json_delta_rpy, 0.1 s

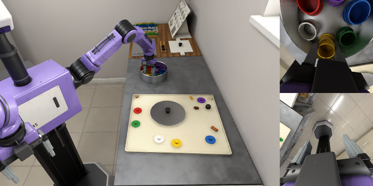R 401 -137 369, 0 0 -100, 0 -100 0, 94. L 79 739 68, 0 0 -100, 98 21 0, 48. Base. Camera 840 -132 857, -54 54 -64, 74 67 -6

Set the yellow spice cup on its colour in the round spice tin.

{"left": {"position": {"x": 0.2, "y": 0.2, "z": -5.8}, "grip": 0.40}}
